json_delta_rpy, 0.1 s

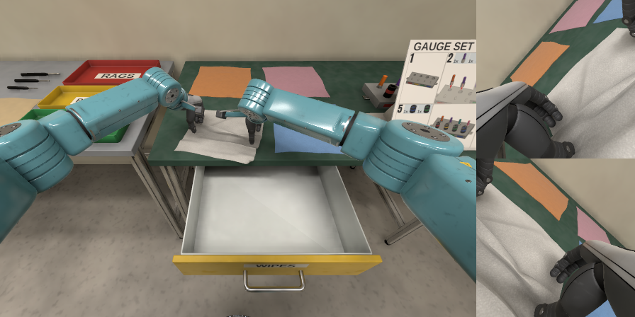R 659 -49 868, 1 0 -100, 98 -22 1, 47, tips 15 16 125, 21 78 126, 4 78 126. L 707 140 869, 2 0 -100, -97 22 -2, 36, tips 15 -21 124, 21 -72 125, 4 -72 126. Base. Head 0 49. Camera 166 0 1310, 66 0 -75, 0 -100 0

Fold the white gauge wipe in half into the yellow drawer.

{"right": {"position": {"x": 0.1, "y": 0.4, "z": -1.6}}, "left": {"position": {"x": -0.1, "y": 0.0, "z": -1.4}}}
